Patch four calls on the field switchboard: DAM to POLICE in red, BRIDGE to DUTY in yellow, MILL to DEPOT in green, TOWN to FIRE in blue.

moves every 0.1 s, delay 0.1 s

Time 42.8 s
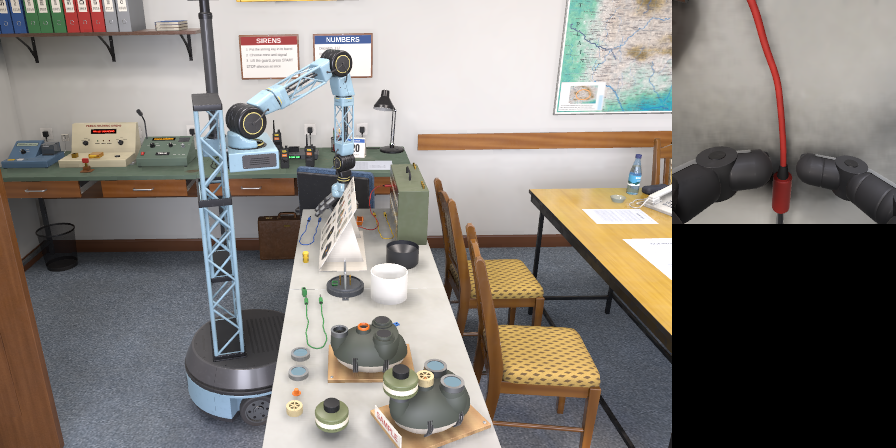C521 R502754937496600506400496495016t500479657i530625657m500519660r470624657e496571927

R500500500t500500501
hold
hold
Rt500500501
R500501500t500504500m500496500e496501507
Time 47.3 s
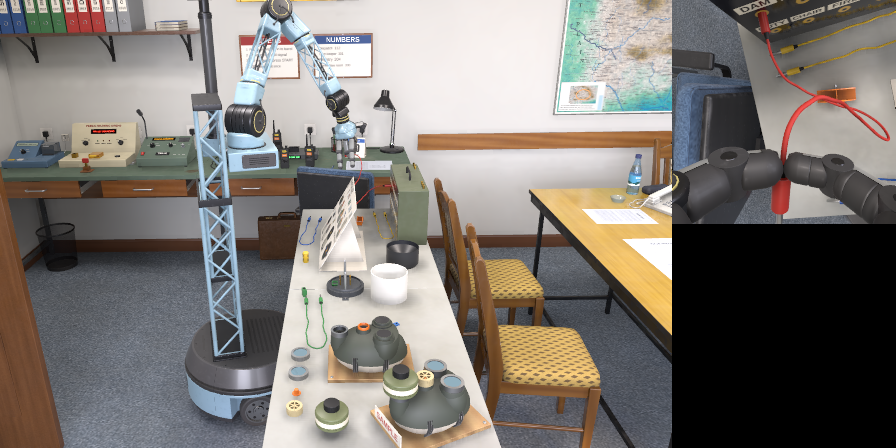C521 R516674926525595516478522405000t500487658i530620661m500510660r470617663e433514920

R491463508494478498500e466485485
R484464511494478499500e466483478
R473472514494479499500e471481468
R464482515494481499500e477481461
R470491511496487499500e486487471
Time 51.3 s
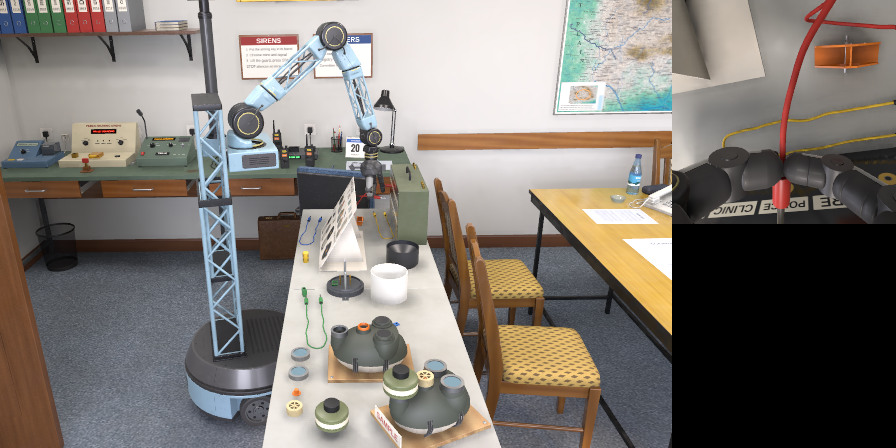C521 R537719890502600491524509597000t500487658i530617663m500510660r470617663e492540892

R503546494506497503500m500494497r500499500
R501533495509494500500t500504498i500499501r500499501
R500522495511492499500i500498501m500493496r500498501
R500518494512492498500i500498502m500492496
R499513493512490495500t500505497i500498502m500491495r500497502
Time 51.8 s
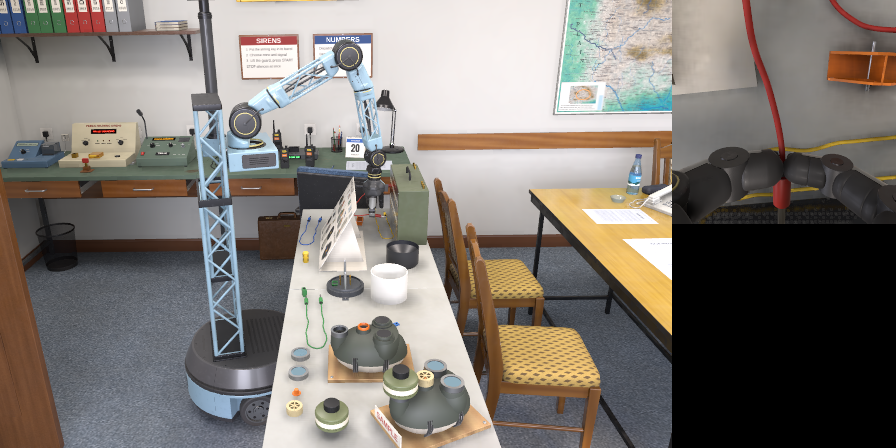C521 R538738887498600503514497599000t500487658i530615665m500509660r470615665e508558876

R497507493512489492500i500498502
R494503493512488491500t500506496i500499501m500490494r500498502
R497503492511489491500
R506503493509491491500t500507496i500501499m500488493r500498502
R511502495507493493500i500502498r500498501
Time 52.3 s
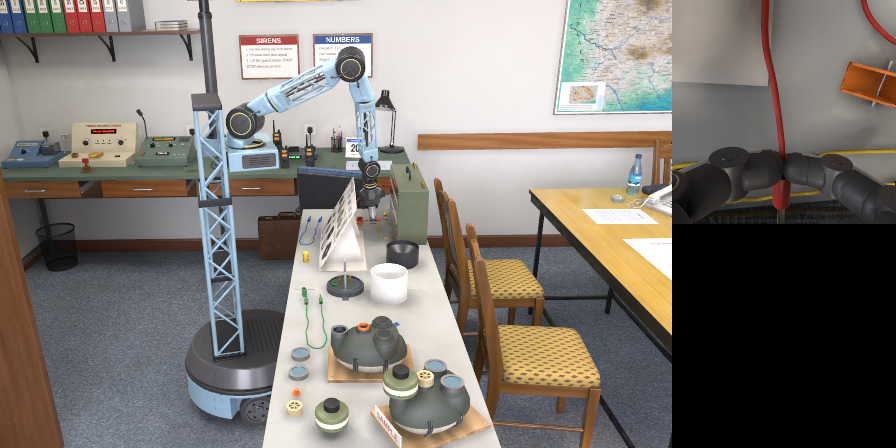C521 R538742883510597523491477597000t500487658i530614666m500509660r470613667e511565842

R507501498504496496500t500508495i500501499m500487492
Ri500498501m500486492
Rt500509495i500495504r500497502
Ri500492505r500493504
Rt500508496i500492505m500488493r500492505
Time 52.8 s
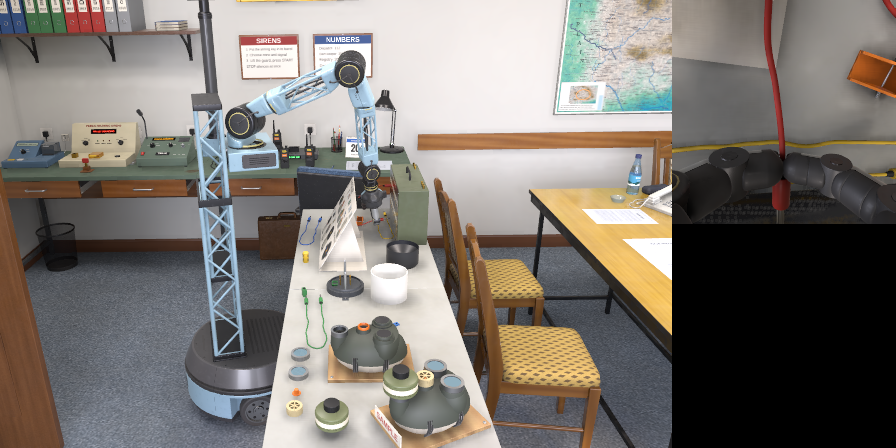C521 R540743883512595527486475596000t500487658i530612667m500509660r470609669e511567835

R502497498t500507497m500489494r500492505
R505493497t500506497i500493504m500490495r500492504
R508491495i500493504m500491495
R508491495t500505497i500493503
R508494497i500495502m500492495r500497501
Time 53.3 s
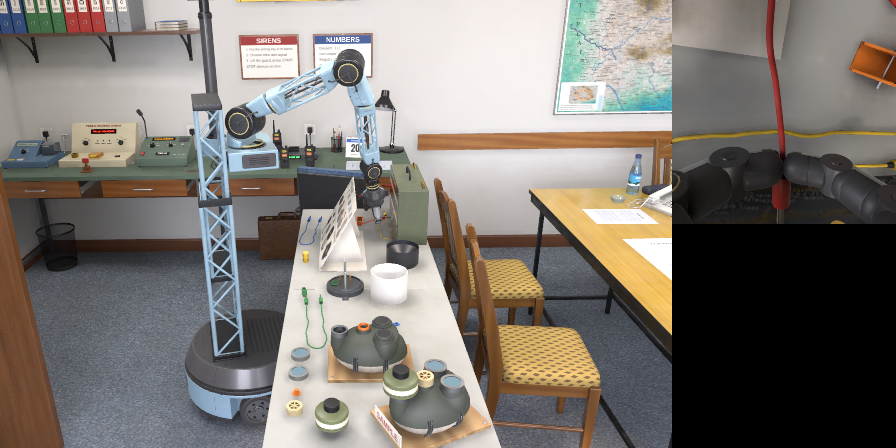C521 R542740881512595527487475596000t500487658i530601674m500509660r470597675e510566833

R507499500i500496502
R507503502i500497502
R506505503i500497501m500492496
R505502502
R504500500t500503498i500502499m500494497r500502499
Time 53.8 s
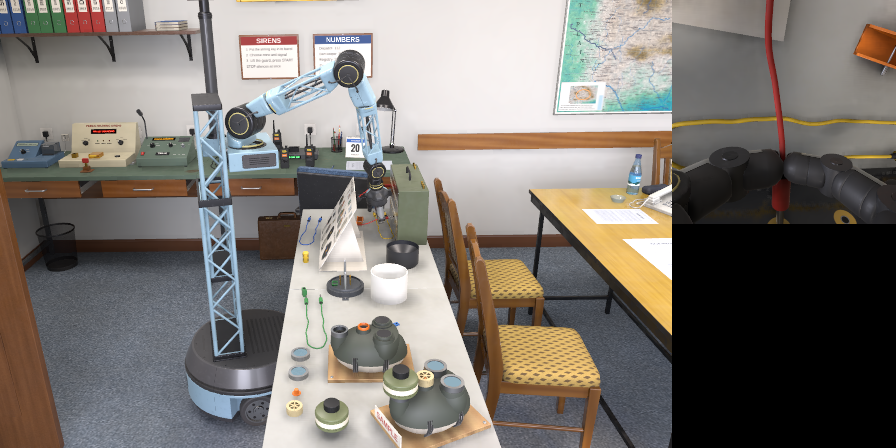C521 R546740882512595527487474596000t500487658i530595676m500509660r470595676e510566832

Ri500506497r500506498
Ri500508496r500507497
Ri500507496r500507497
Ri500507496r500506497
Ri500507496r500506496
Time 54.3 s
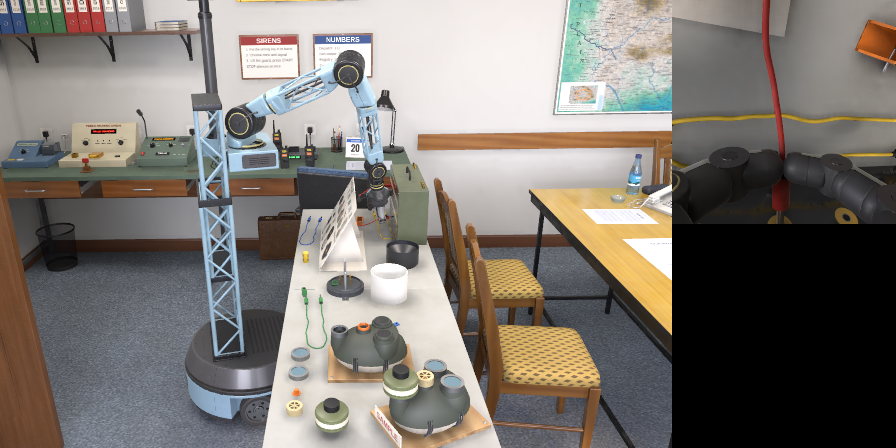C521 R546740882512595527487475596000t500487658i530602672m500509661r470603673e510567832

R500499501497501498500i500508495r500507495
R501498502494501495500i500508495r500508494
R501497504492501493500i500508495r500508495e503483561
R501497504491501492500t500504498r500506496e501485565
R501497503490501492500t500505497m500493496r500503498e499488568
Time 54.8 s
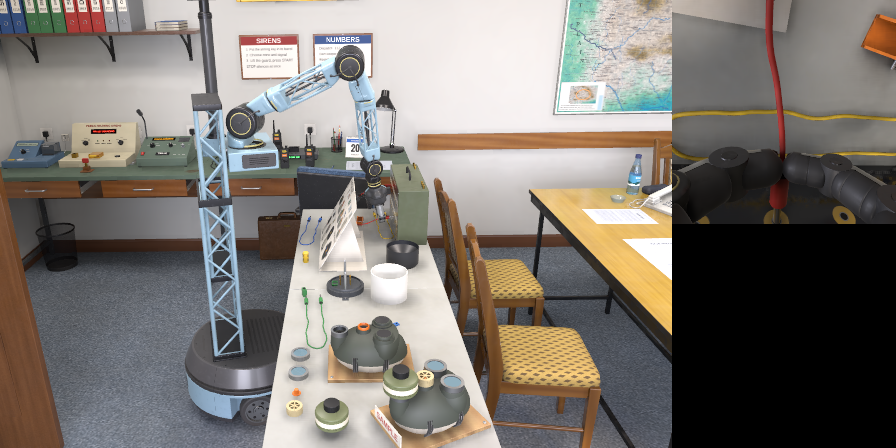C521 R547739883521596518486484598000t500487659i530615665m500509660r470615665e511561852

R501497503489501492500m500492496
R502497504489501491500t500506496i500499500m500491495r500499501e495494569
R504496503491501493500e495497552
R507498500t500508495i500499501m500490494r500498501e497500528
R510499499
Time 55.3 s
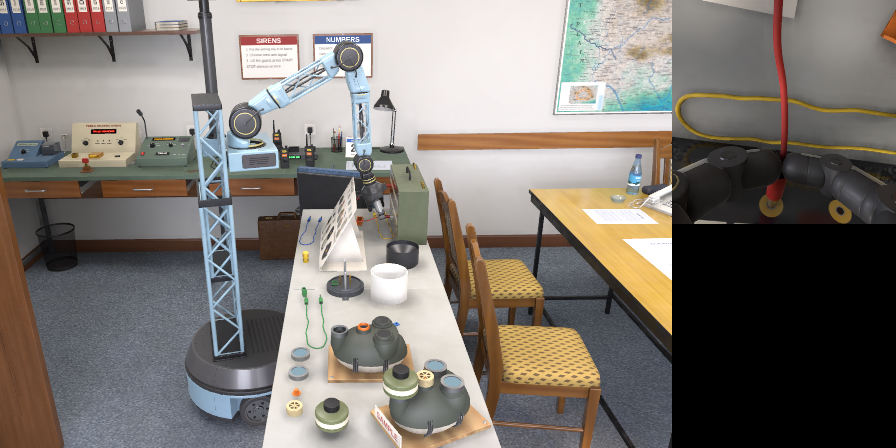C521 R548738884532595505487499599000t500486659i530614665m500509660r470614665e509559877

R510500499i500498502m500489494r500498501
R511499500t500509494m500488493
R513500500
R514500499500500499500t500510494i500498501m500486492r500498502
R513500499
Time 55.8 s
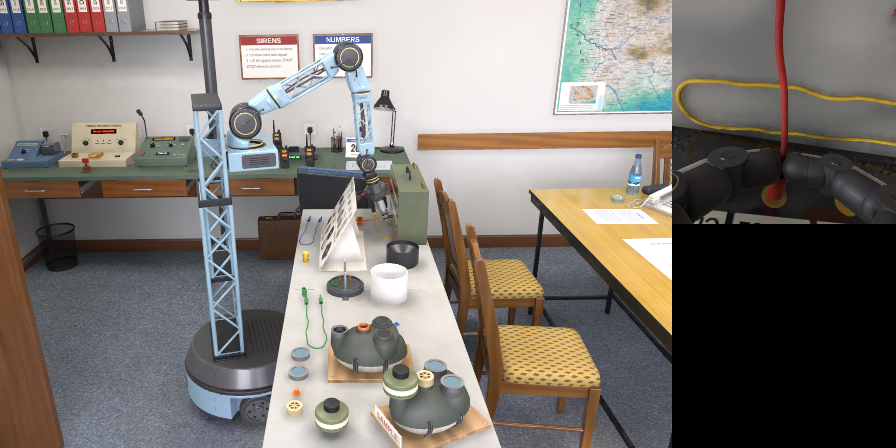C521 R552738884531595504487500599000t500486659i530612667m500509660r470612666e509559878

R513499499t500511493i500498501m500485491r500497502
hold
Rt500512493i500498501m500483491r500498501
hold
Rt500512492i500498502m500482489r500498501
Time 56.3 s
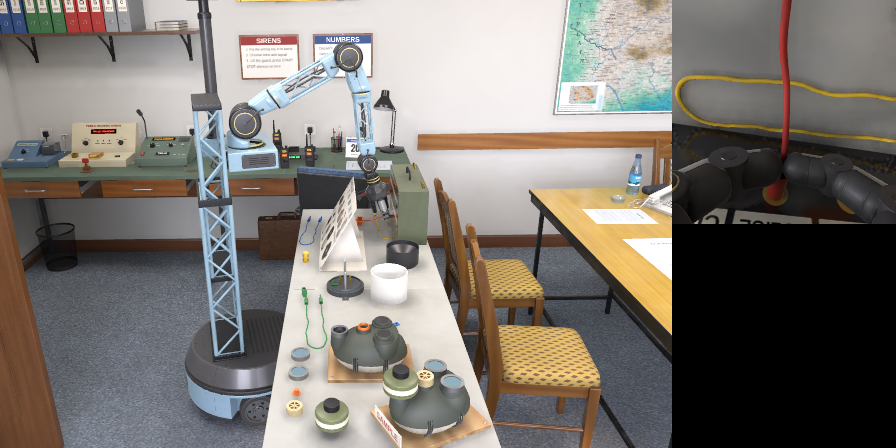C521 R552738884531595504487500599000t500487659i530609668m500510660r470609669e509559878

hold
Rt500513491i500497502m500480488r500498501
hold
Rt500514491m500479487r500498501
Ri500498501m500478486
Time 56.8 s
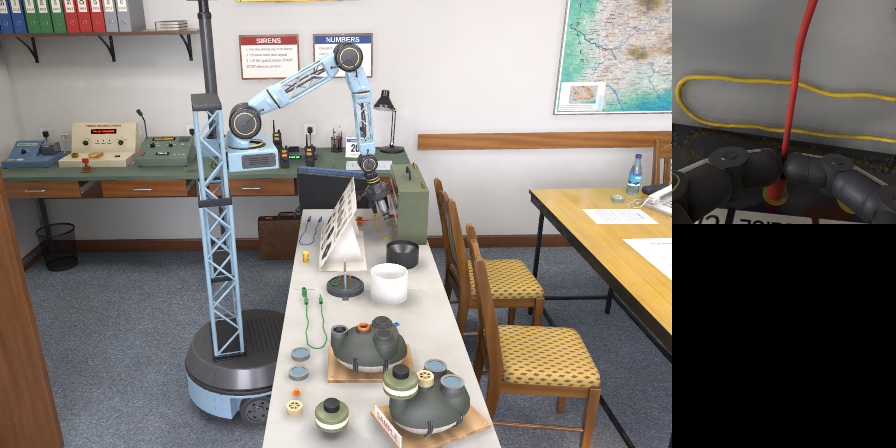C521 R552738884531595504487500599000t500487659i530606671m500510660r470607670e509559878

Rt500515490r500498502
hold
R509500499t500513491i500501500m500480487r500500501
R505500500500500500500t500505495i500509495m500491494r500508495
R502500500t500496499i500516489m500504499r500514490
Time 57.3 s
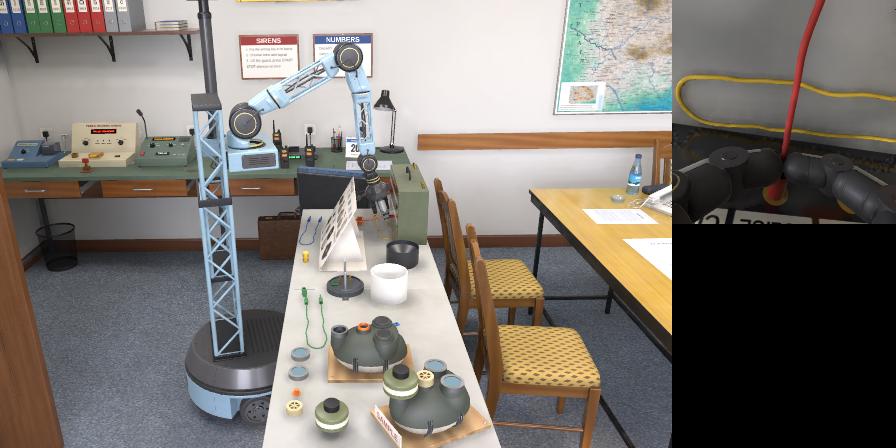C521 R552738884532595504487500599000t500487659i530606671m500510660r470606671e509559878

R500500500t500493499m500509500r500513490
R499496501t500492500i500509492m500511501r500512490
R498490504t500492500i500507494m500507501r500508493
R496484508501498500500t500496500
R496479511503496500500t500499500
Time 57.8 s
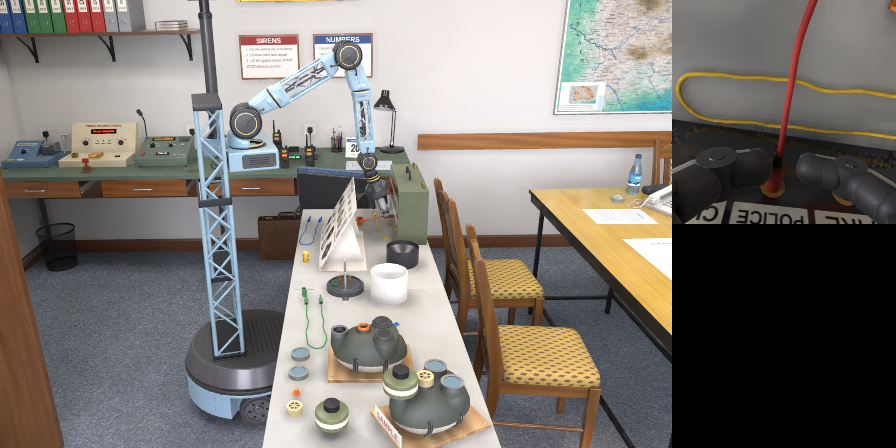C521 R551734886531595505486499599018t500478658i530625657m500519660r470624657e507556879

R496481510506493500500t500501500m500499500
R495491508508489500500
R496500505509487499500e505506441
R495503505510485499500e506512438
R490504510510480499500e505517434
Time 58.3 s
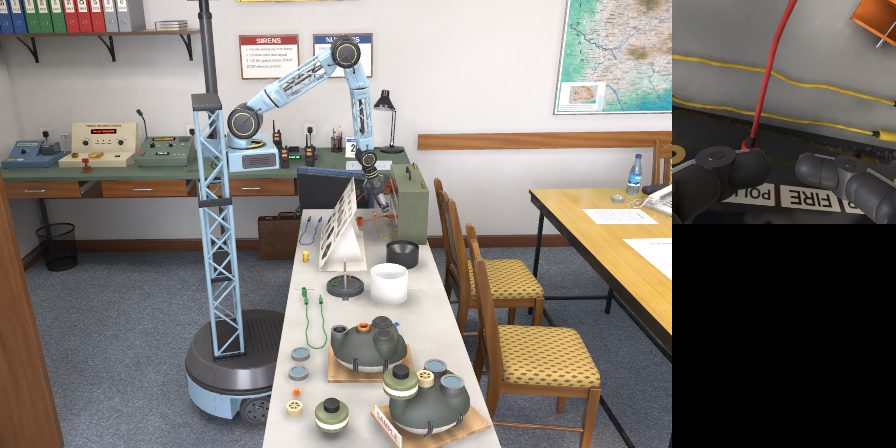C521 R549730889530593519471490595016t500479658i530625657m500518660r470624657e506553863

R486505515509476498500e504523432
R484506523505474498500e504520455
R485504532500474498500e505513488
R488504542496474499500e507507518
R492505545493474500500
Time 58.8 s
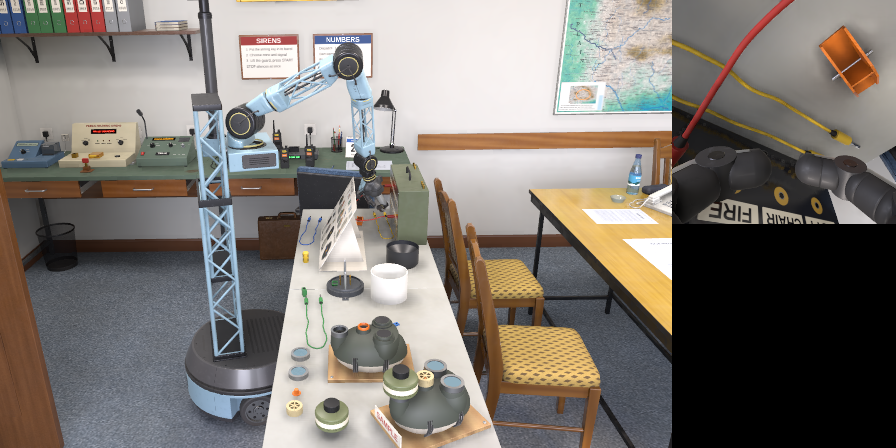C521 R542732901520591536434485574016t500479658i530625657m500518660r470624657e509560842

R497505541492476500500
R500504535493480501500
R500502522496487501500
R501500508
hold
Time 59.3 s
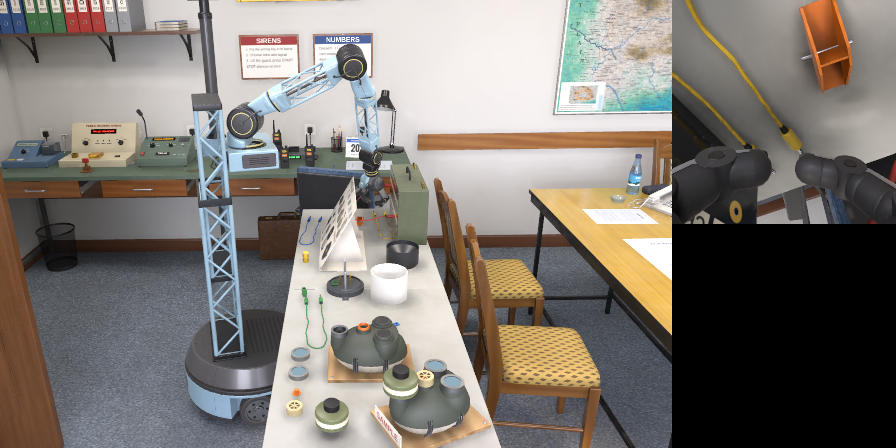C521 R540734918508595531413491548016t500479658i530625657m500518660r470624657e512563857

hold
R501512503
R503524506
R503533509
R504534511
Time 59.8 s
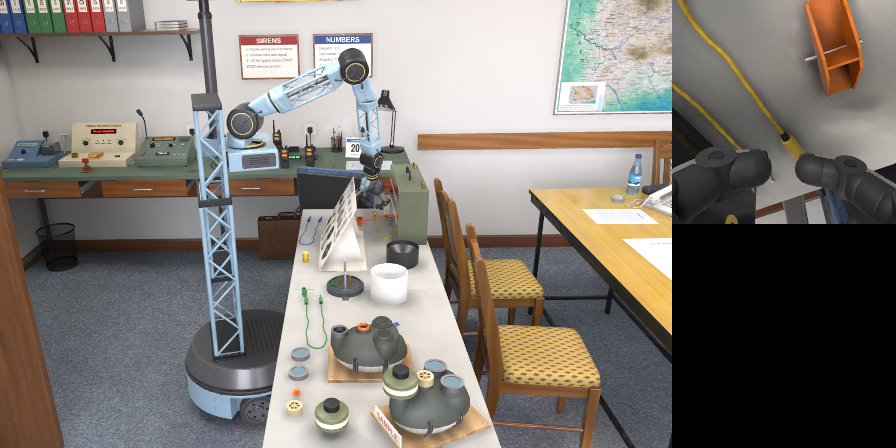C521 R542742920508595531413491548016t500479658i530625657m500518660r470624657e516570860

R502532509
R503526508
R502515504
hold
hold
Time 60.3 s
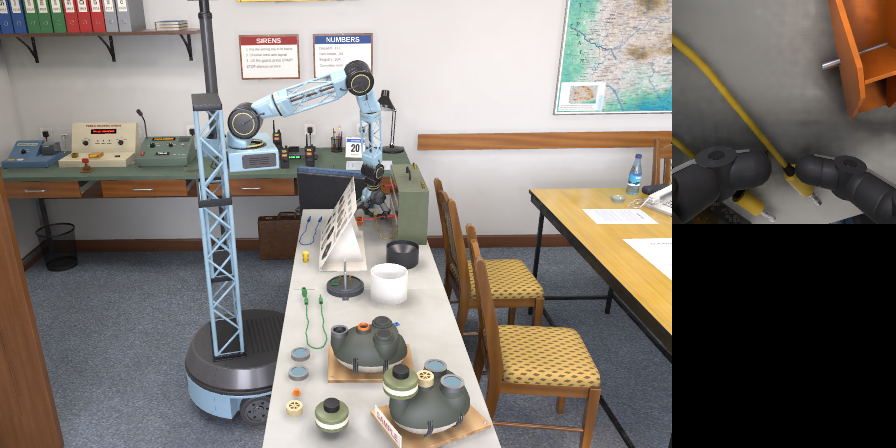C521 R543753923508595531413491548016t500479658i530625657m500518660r470624657e519579866

R500500500
Rt500501500m500499500
R501501500t500505500m500496500
R501501501m500496500
R501501501m500496500
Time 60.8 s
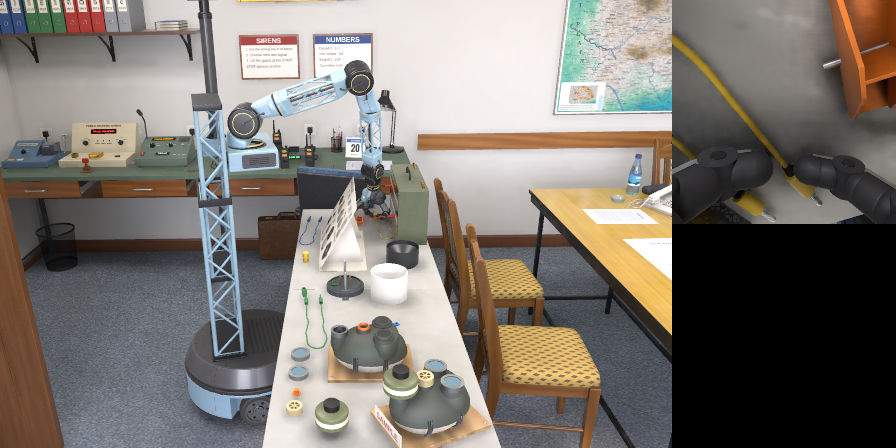C521 R543753924508595531413491548010t500482658i530625657m500515660r470624657e519580866

Rt500504500m500496500
Rm500496500
Rt500504500m500495500
Rt500504500m500495500
Rt500504500m500495500
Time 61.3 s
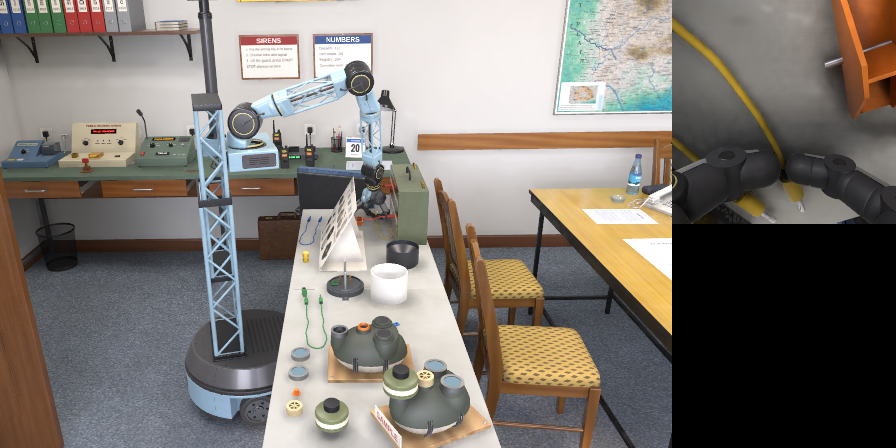C521 R543753924508595531413491548000t500486658i530625657m500510660r470624657e519580866

Rt500504500m500501500
Rt500500499m500499499
R500498500t500505496i500497502m500490494r500496503
R500495499t500507495i500493506m500485492r500493506
R499488497500501501500i500493506r500492506
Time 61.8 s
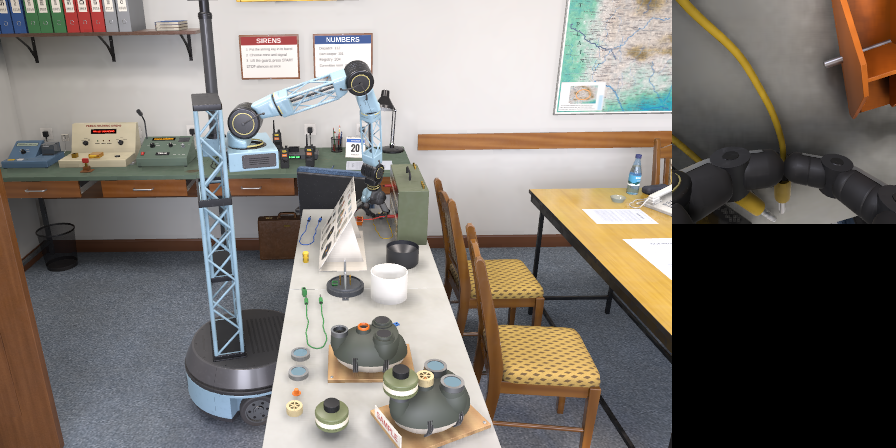C521 R543753924508595531413491548000t500488658i530623658m500509660r470622658e519580866

R498482494500502501500t500508495i500492506m500485491r500492506
R496477492499503501500t500509495i500492506m500485491r500492506
R494474491498505501500t500508495i500492506m500486492r500492505
R490469489496511502500i500492505r500492505
R486465487494517504500t500509495i500492505m500485491r500492505
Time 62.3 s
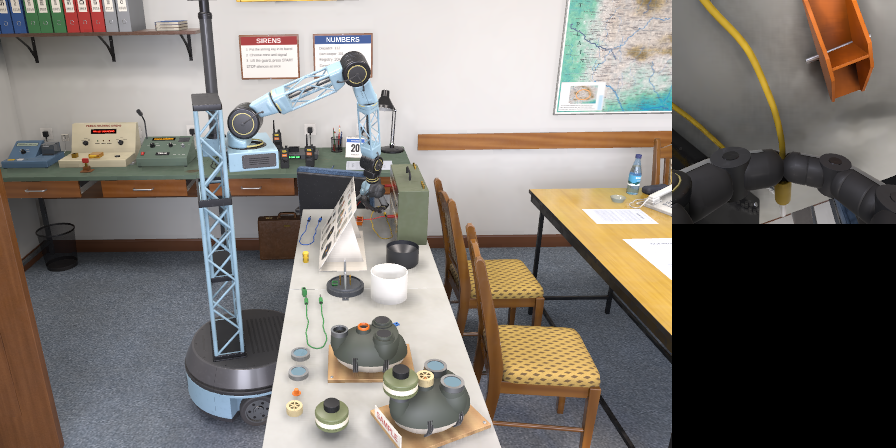C521 R541742920508595529416491554000t500488658i530612667m500508661r470610667e516570864

R483460488492522504500t500511493i500492505m500482488r500493504
R481458488490525504500t500513492i500492505m500480486r500493504
R482453490490525503500t500514490i500493504m500477484r500493504
R484447493492523501500t500516489i500496502m500475482r500494503
R486442496494520500500t500517488m500473480r500494503
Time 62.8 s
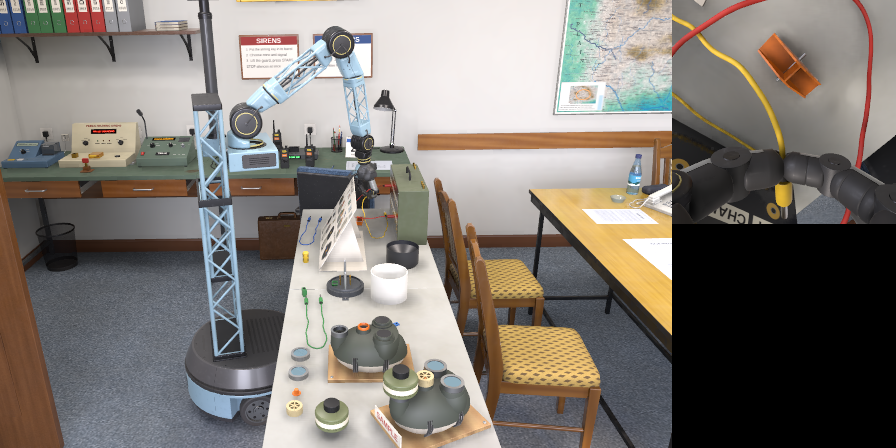C521 R533721914512599512445496583000t500488658i530600675m500508661r470600674e499545882

R487439499496514500500i500498500
R489437501497509500500
R490435501499506499500i500497501e446456490
R490434502i500497501
R489434504500501500500
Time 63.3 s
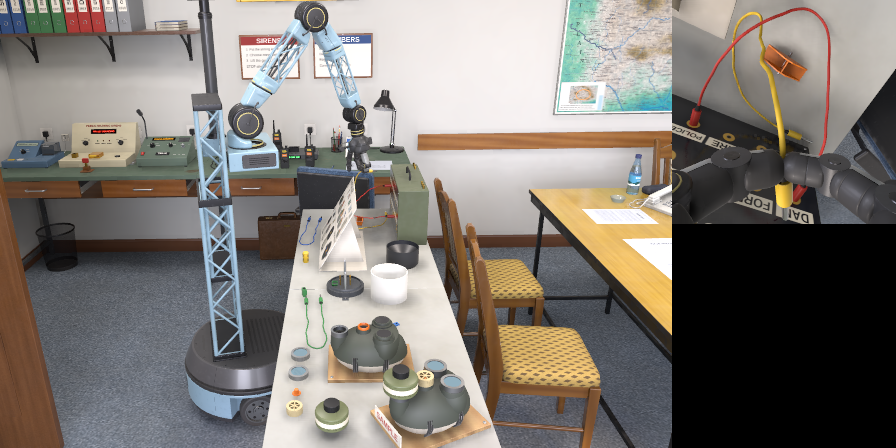C521 R526685913516599506463501593000t500488658i530596676m500508660r470595676e466516883

R491434504500500501500
R491434504500499502500
R490434504499498503500
R489434504499497503500
R489434504499497504500
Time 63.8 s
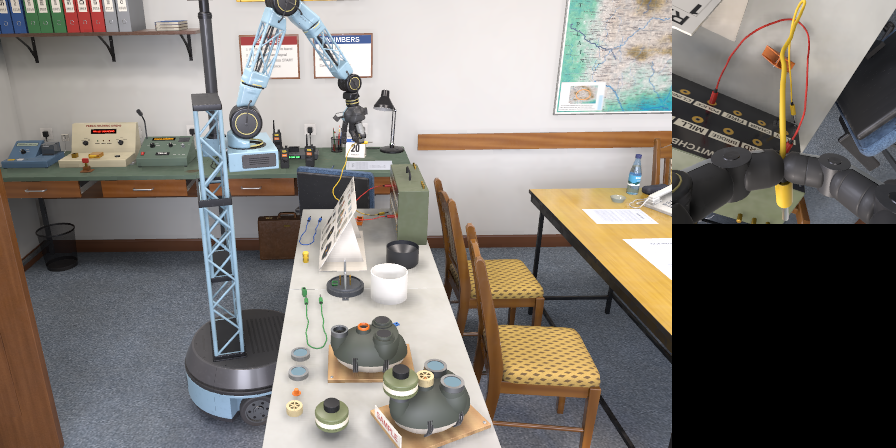C521 R521655915514599505462501592000t500488658i530594676m500508660r470595676e444504874

R486435504498497505500
R482436505497497506500
R473441505497497507500
R463448504497498507500
R451462503497499506500
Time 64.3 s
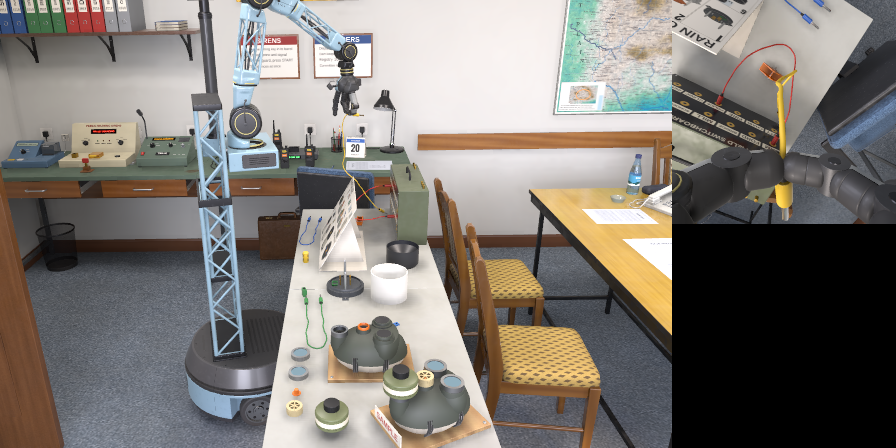C521 R510623917506600502457500590000t500488658i530594676m500508660r470595676e419497869

R443477503497499506500
R442493503497500506500
R453501502497501505500
R474503501
hold
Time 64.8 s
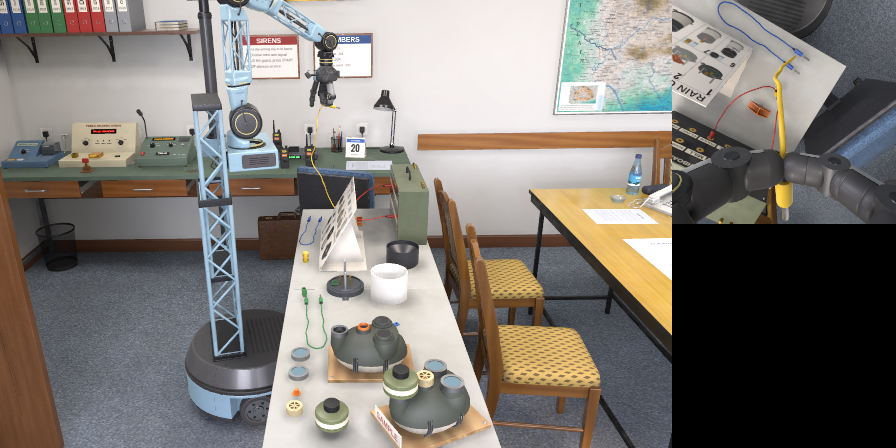C521 R484616917498600498458501591000t500488658i530594676m500508660r470595676e397496866

R500501500
R501501500500500502500t500514491i500498501m500478485r500497501
Rt500510493i500495502m500483489r500494503
Rt500508495i500497502m500486492r500496502
Ri500499500r500500501
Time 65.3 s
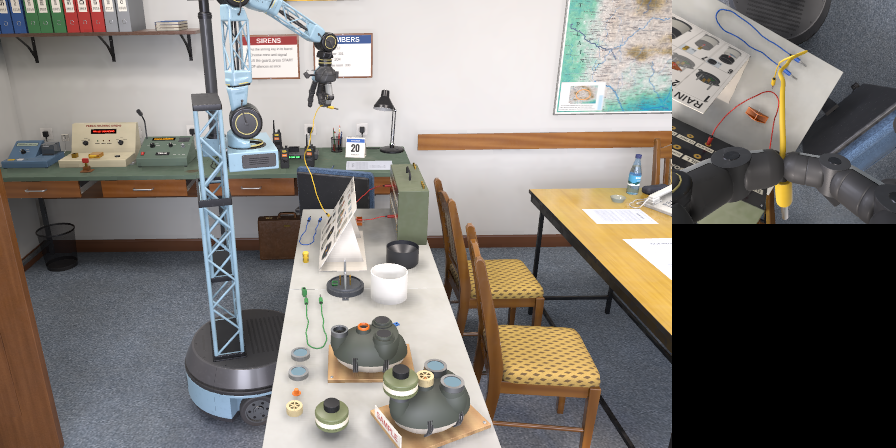C521 R483616918496600497458501591000t500488658i530591678m500508661r470591678e397496866

Ri500502499r500502499
Rm500486491r500502499
Ri500503499r500502499
hold
hold
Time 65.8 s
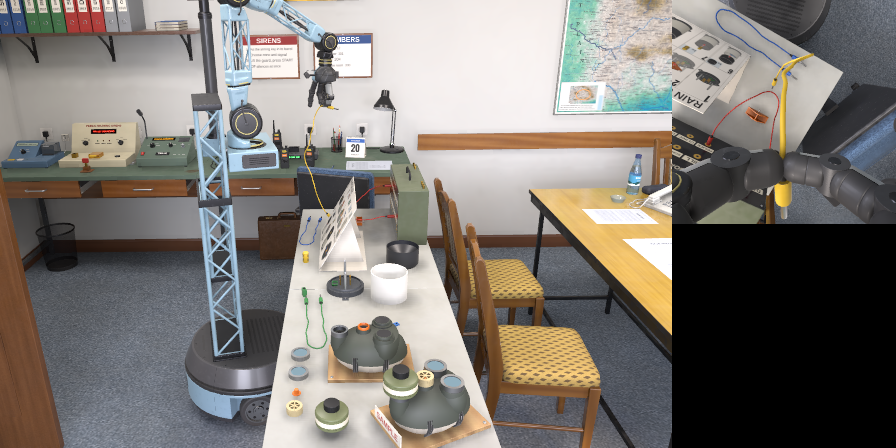C521 R483616918496600497458501591000t500488658i530593677m500508661r470593677e397496866

R501507502502501496500
R502518506505501492500
R503531510509502488500t500510494m500484490
R505540514511503486500t500512492m500481487
R507547516512504485500t500514491m500479485
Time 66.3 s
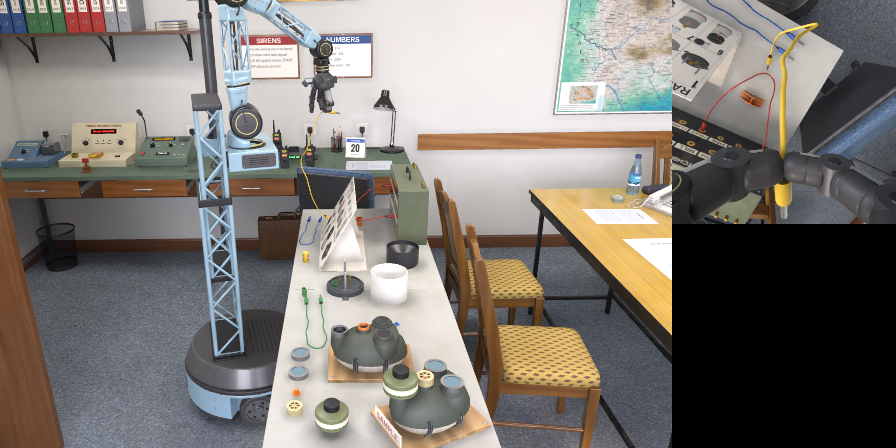C521 R484625921508600506460498591000t500488658i530594676m500508661r470594677e395496865

R509552519511504487500t500515490m500476483
R511555520508504490500t500517488m500474480
R512551519505504495500t500518488m500472479
R512545518502503500500
R511542517500503503500
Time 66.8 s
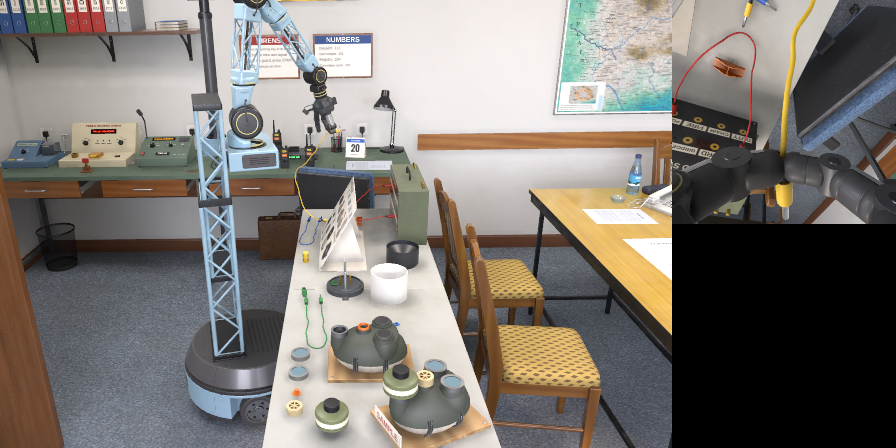C521 R490651931524596517466491594000t500489658i530594676m500508661r470594677e413497870

R512542516498503505500
R514542515496503506500
R514542513496504507500
R514544512496504506500
R516547510497505506500e549530537
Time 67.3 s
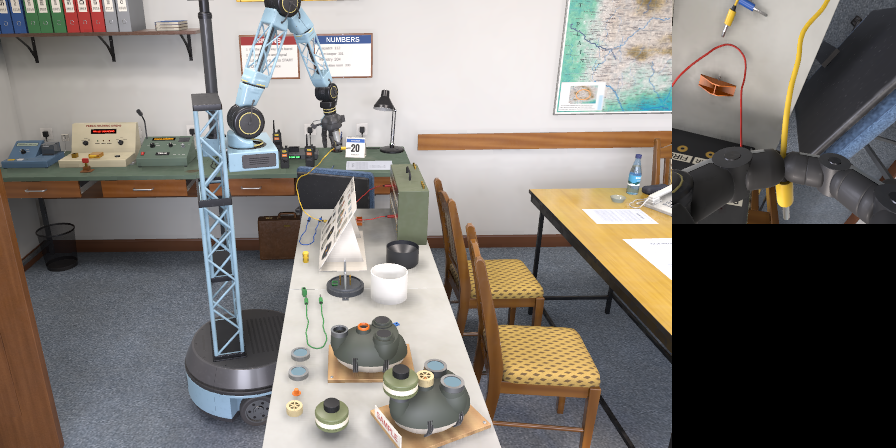C521 R497675939513599510473494596000t500489658i530594676m500508661r470594677e449508887

R517551509498505505500
R519555506499506504500
R519557503501507502500
R520557501503507500500
R519554499503506498500
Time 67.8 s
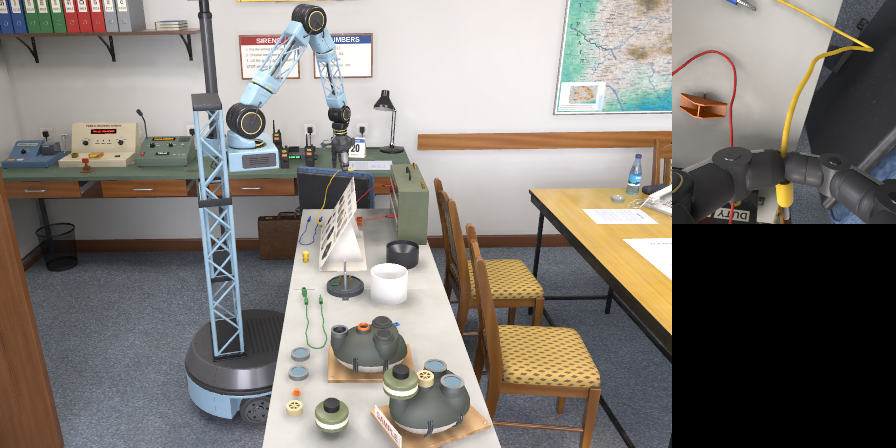C521 R506700942507599508483494598000t500489658i530594676m500508661r470594677e469523902

R518548497503505498500
R516543498503504498500
R516540497503504498500
R518539498502503498500
R520539498502502498500
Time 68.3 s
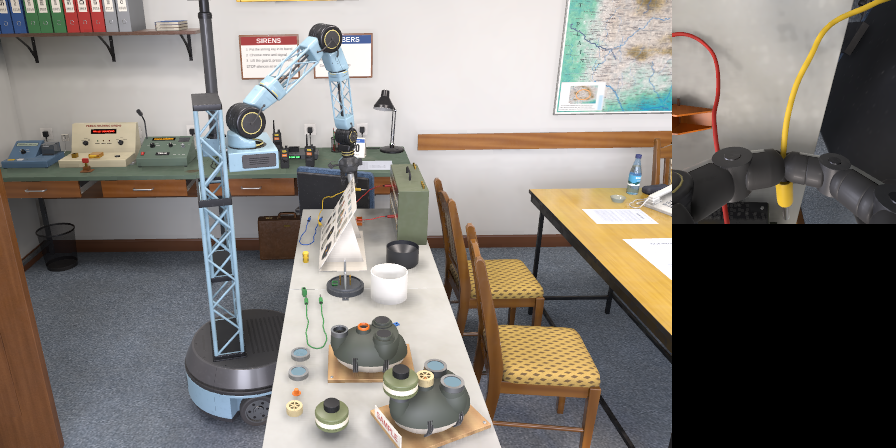C521 R515725941510599511491490599000t500489658i530594676m500508661r470594677e485543913

R524537497501502498500
R528532494
R533526492501501499500
R537517488
R537510485
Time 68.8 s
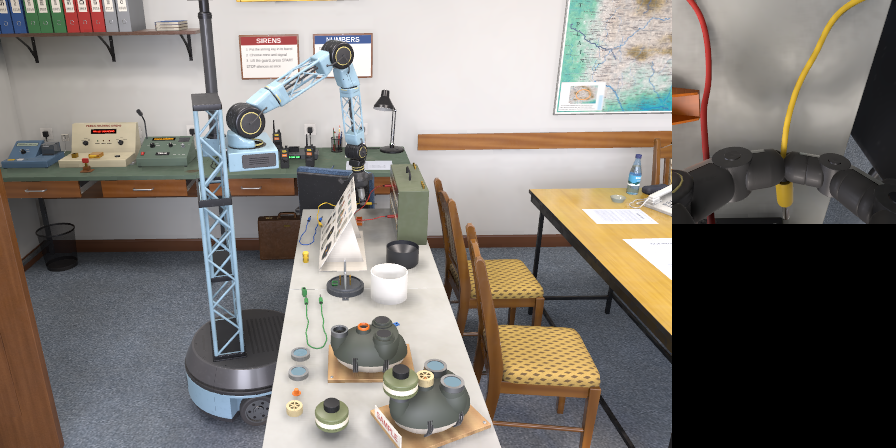C521 R529741939512599512493488599000t500489658i530594676m500508661r470593677e498560914

R529503484t500516489m500475482
R520500486t500512491i500497501m500479486r500498501
R510499491t500509494i500496502m500484490r500496501
Ri500498501m500485491r500498500
R500500500i500501500r500501499
